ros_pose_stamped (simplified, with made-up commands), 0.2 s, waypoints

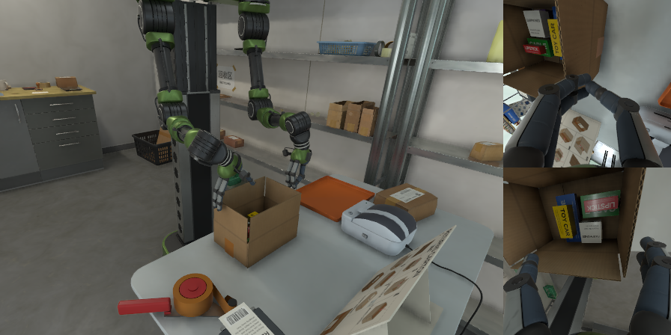R 559 -139 204, -5 24 -97, 17 -95 -24, 126, tips 0 -82 142, 12 81 142, -12 81 143. L 575 110 189, 18 -38 -91, -11 91 -40, 0, tips 0 6 145, 12 -3 146, -12 -3 146. Base. Camera 1298 -577 666, -76 52 -39, 55 84 4
right_pose: {position: {x: 0.5586, y: -0.1389, z: 0.2044}, orientation: {x: -0.989, y: -0.088, z: 0.013, w: 0.122}}
right_gripper: {position: 0.1261}
right_thumb: {thumb_x: 0.0000, thumb_y: -0.0822, thumb_z: 0.1419}
right_index: {index_x: 0.0115, index_y: 0.0811, index_z: 0.1425}
right_middle: {middle_x: -0.0115, middle_y: 0.0805, middle_z: 0.1429}
left_pose: {position: {x: 0.5746, y: 0.1099, z: 0.1893}, orientation: {x: -0.071, y: 0.974, z: -0.202, w: 0.077}}
left_gripper: {position: 0.0000}
left_thumb: {thumb_x: 0.0000, thumb_y: 0.0065, thumb_z: 0.1445}
left_index: {index_x: 0.0115, index_y: -0.0030, index_z: 0.1460}
left_middle: {middle_x: -0.0115, middle_y: -0.0031, middle_z: 0.1458}
base: {forward: 0.0000, left: 0.0000, turn_left: 0.000}

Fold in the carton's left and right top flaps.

right_pose: {position: {x: 0.5532, y: -0.1128, z: 0.1823}, orientation: {x: -0.989, y: -0.086, z: 0.011, w: 0.121}}
right_thumb: {thumb_x: 0.0000, thumb_y: -0.0827, thumb_z: 0.1420}
right_index: {index_x: 0.0115, index_y: 0.0812, index_z: 0.1424}
right_middle: {middle_x: -0.0115, middle_y: 0.0806, middle_z: 0.1428}
left_pose: {position: {x: 0.5808, y: 0.0778, z: 0.1725}, orientation: {x: -0.071, y: 0.974, z: -0.202, w: 0.078}}
left_thumb: {thumb_x: 0.0000, thumb_y: 0.0049, thumb_z: 0.1438}
left_index: {index_x: 0.0115, index_y: -0.0017, index_z: 0.1453}
left_middle: {middle_x: -0.0115, middle_y: -0.0018, middle_z: 0.1451}
base: {forward: 0.0000, left: 0.0001, turn_left: 0.000}
